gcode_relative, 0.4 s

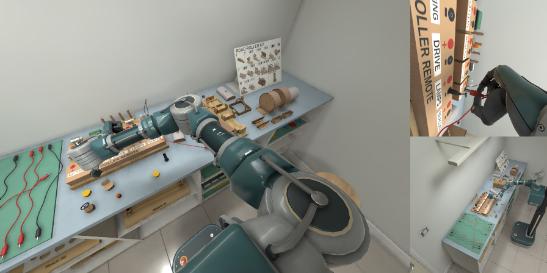R 633 -1 927, 27 -80 -54, 95 32 -1, 1, tips 18 35 106, 19 56 108, 7 45 62, -11 43 56, -22 41 51. Base. Head -36 52. Camera 116 -45 1396, 50 -36 -79, -58 -81 0

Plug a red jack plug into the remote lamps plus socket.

G91 G1 X6.0 Y7.1 Z-22.3 A0.0 B0.0 C-0.7 S0.0
M100 (thumb) -1.0 -3.1 2.0
M100 (index) 0.0 1.8 0.6
M100 (little) -0.5 1.0 0.0
